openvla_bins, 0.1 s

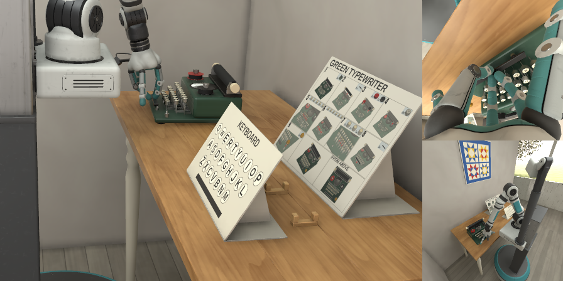R -186 -144 1980, 19 91 36, 96 -24 11, 5, tips 0 -10 147, 113 -37 129, 7 8 147, -7 8 147, -113 -37 129. Base. Camera 580, 7 -94 -33

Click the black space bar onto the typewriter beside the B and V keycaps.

129 129 128 128 128 128 7 128 128 128 128 128 128 128 128 128 128 128 128 128 128 128 128 128 128
